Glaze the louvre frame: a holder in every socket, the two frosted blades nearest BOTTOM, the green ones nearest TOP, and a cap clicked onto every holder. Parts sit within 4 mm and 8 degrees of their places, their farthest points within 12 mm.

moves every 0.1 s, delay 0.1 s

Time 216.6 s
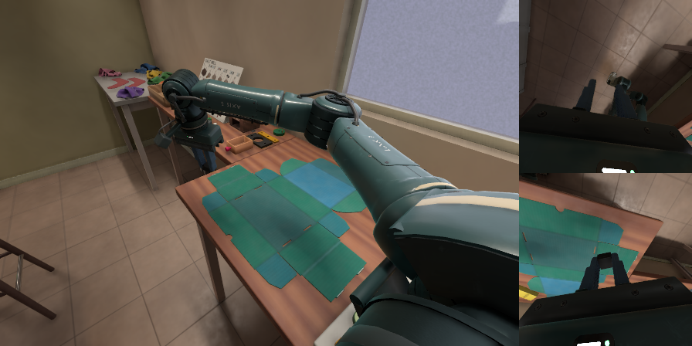C536 R461587373507599516409500541023e532542343 L365573231500600500558500581035e381542160

B437499478
B434500478
B434500478
B436500478
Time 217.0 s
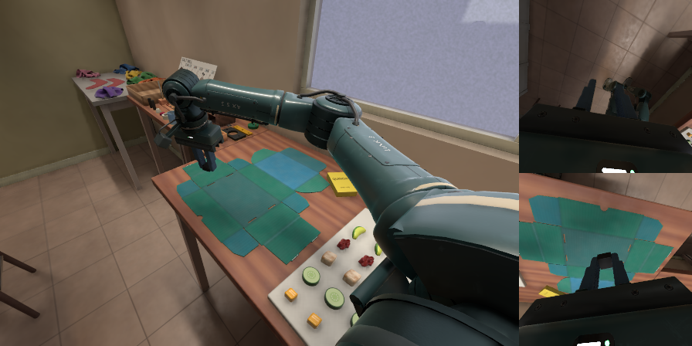C536 R461587373507599516409500541023e530542345 L365573231500600500558500581035e379542162

B441499479
R500501501500500499500 B448499482
B458499485
B468500489
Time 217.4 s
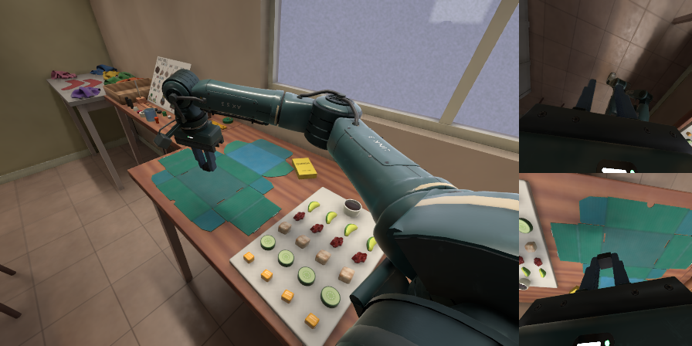C536 R461587373507598516409500541023e529542346 L365573231500600500558500581035e379542162

B480500493
R499500500 B491500497
B493498497
B485496495
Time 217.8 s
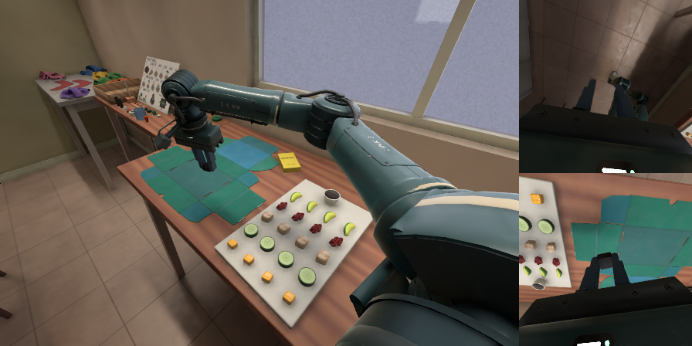C536 R461587373507598516409500541023e529542346 L365573231500600500558500581035e379542162

B472493491
B460491487
B450489483
B443487481
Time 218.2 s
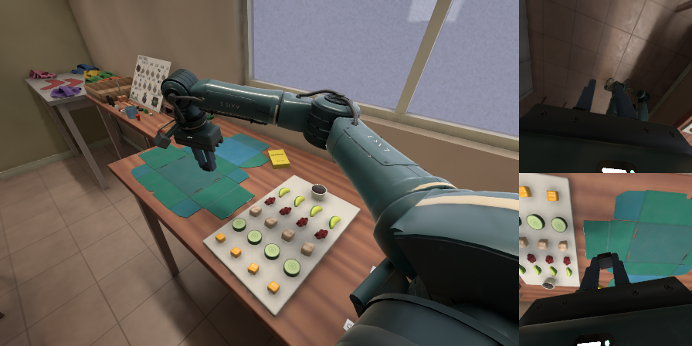C536 R461587373508598516409501541023e530542345 L365573231500600500558500581035e380542162

B438486480
B435485479
B435485478
B438486479
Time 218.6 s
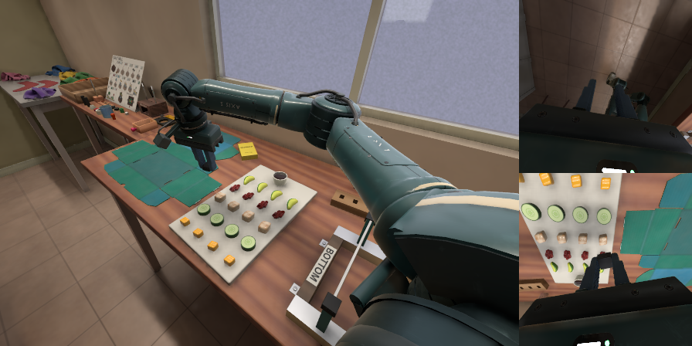C536 R461587373507598516409500541023e529542345 L365573231500600500558500581035e380542162

B443487481
B448488483
B456490485
B467493488
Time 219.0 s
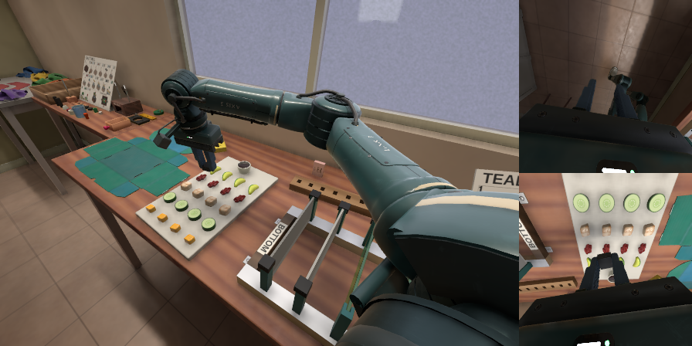C536 R461587373507598516409500541023e529542345 L365573231500600500558500581035e379542162

B479495492
B490498497
B494498498
B488495496
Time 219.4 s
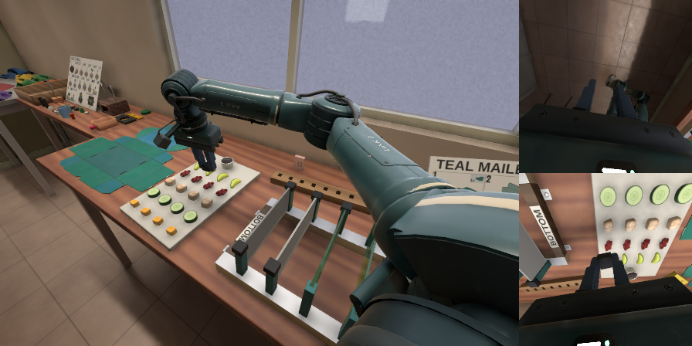C536 R461587373507598516409500541023e529542345 L365573231500600500558500581035e379542162

B476489492
B464484488
B455481485
B447479482
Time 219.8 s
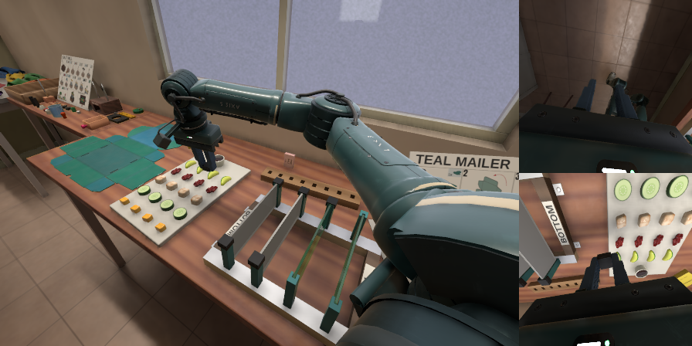C536 R461587373508598516409501541023e530542345 L365573231500600500558500581035e380542162

B442477481
B439475479
B439474479
B440475479
